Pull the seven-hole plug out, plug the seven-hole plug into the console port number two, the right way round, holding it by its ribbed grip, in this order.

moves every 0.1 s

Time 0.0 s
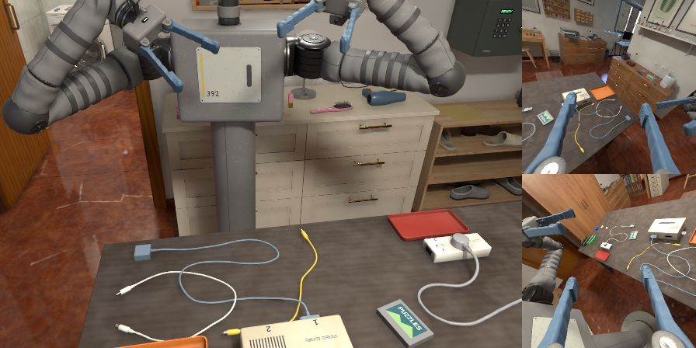C531 R472561467581551473449540424124e365590471 L529542453449537422415491551124e622576500

hold
L500504497501499500500
L500511493502498499492
L499523485504496499500
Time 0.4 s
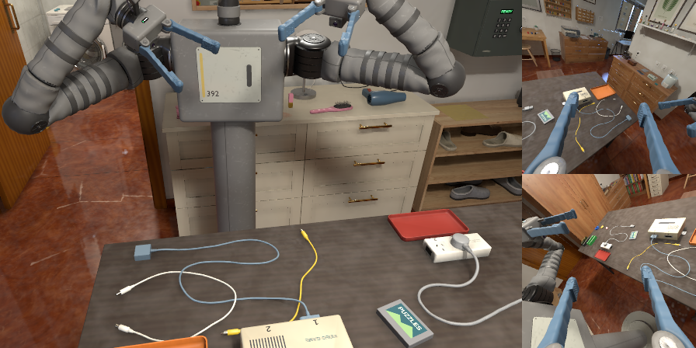C531 R472561467581551473449540424124e365590471 L529545452450538422414490550116e622576500

L499536477506494498488
L499547470508492497500
L498553466509490497489
L498557465509489497500
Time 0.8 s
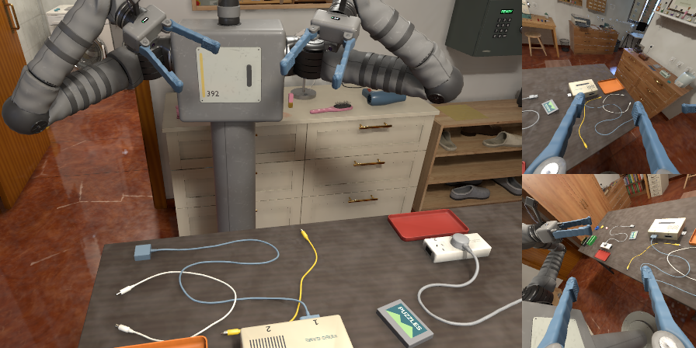C531 R472561467581551472449540424124e365590471 L528560441459547422409489541095e621579498

L498559466510489496488
L498559466510489496500
L498559466510489496489
L498559465509489496500
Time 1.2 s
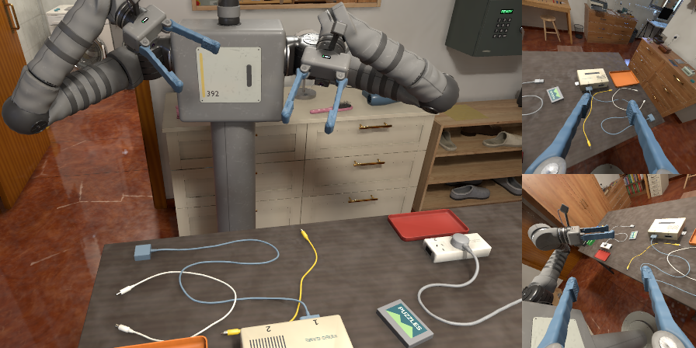C531 R472561467581551472449540424124e365590471 L527581429471558424405489528072e618584493

L498559466510489497490
L498559465510489497500e483512480
L498559465510489496500e484502481
L498559465509489496500e485492481
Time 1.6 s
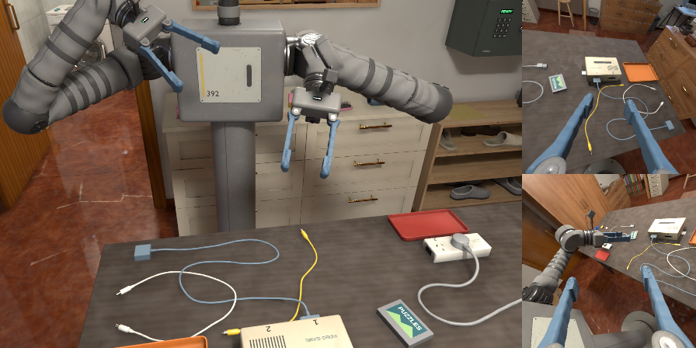C531 R472561467581551472449540424124e365590471 L526601417483568428401490514062e612588487

L498558464509489496500e485487480
L499557464509489497500e482485478
L499556463510489497500e479484476
L500556463510489497500e475488475
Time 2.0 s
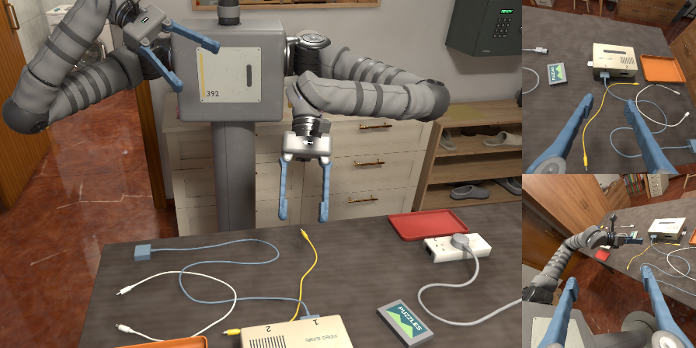C531 R472561467581551472449540424124e365590471 L526621405495576435400493500062e606584480

L501554462510489497500e471491474
L501550464509490497500e471494475
L501542466507491497500e472494477
L501533473506493498500
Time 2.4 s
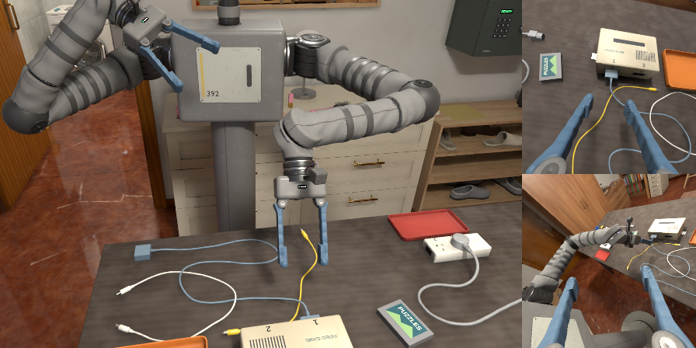C531 R472561467581551472449540424124e365590471 L526638393505583444401498488062e597581471

L501523479504495498500
L501516486503497499500
L501510491e492499495
L500505494501499500500e495494496
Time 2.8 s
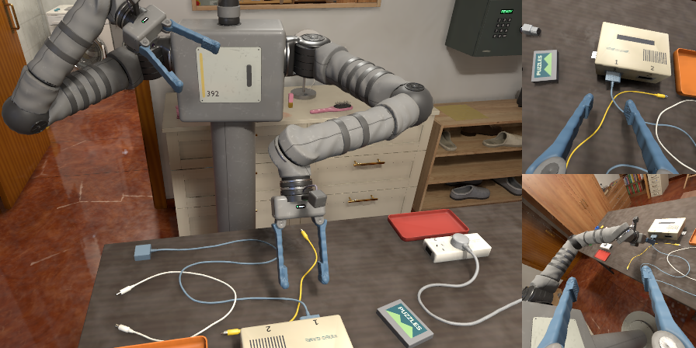C531 R472561467581551472449540424124e365590471 L526644388508584447401500484062e591582467

L501502496500499500500e497491497
hold
hold
L500500500
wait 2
